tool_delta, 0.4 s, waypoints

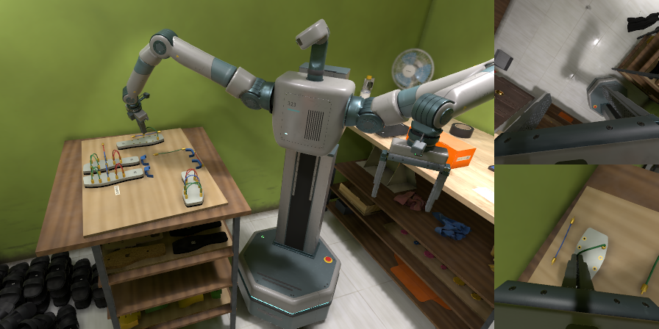R -529 749 1599, 2 91 42, 72 27 -64, 3. L 450 514 720, 0 100 0, -91 0 42, 128. Base. Camera 833, 2 51 86, 100 -4 0

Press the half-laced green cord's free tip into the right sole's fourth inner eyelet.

R523492512472534490497 L500500500500500500500 B500500500
